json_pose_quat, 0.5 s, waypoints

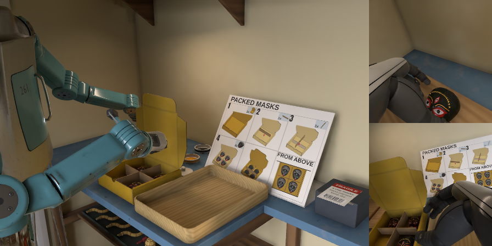R 403 -6 211, -31 75 -58, 92 38 0, 34, tips 15 22 124, 24 71 125, 6 71 125. L 451 659 43, 42 5 -91, 14 -99 0, 54, tips 15 0 125, 15 -94 125, 6 -43 74. Base. Camera 396 -957 571, 13 95 -29, 99 -14 -3
{"right": {"position": [0.403, -0.006, 0.211], "rotation": [0.381, -0.495, -0.738, -0.255], "gripper": 0.034, "thumb": [0.015, 0.022, 0.124], "index": [0.024, 0.071, 0.125], "middle": [0.006, 0.071, 0.125]}, "left": {"position": [0.451, 0.659, 0.043], "rotation": [0.013, -0.974, -0.067, -0.217], "gripper": 0.054, "thumb": [0.015, 0.000, 0.125], "index": [0.015, -0.094, 0.125], "middle": [0.006, -0.043, 0.074]}, "base": [0.000, 0.000, 0.000]}

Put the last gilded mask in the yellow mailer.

{"right": {"position": [0.403, -0.006, 0.212], "rotation": [0.382, -0.495, -0.738, -0.255], "thumb": [0.015, 0.023, 0.124]}, "left": {"position": [0.460, 0.660, 0.022], "rotation": [0.014, -0.974, -0.065, -0.216], "middle": [0.006, -0.044, 0.074]}}
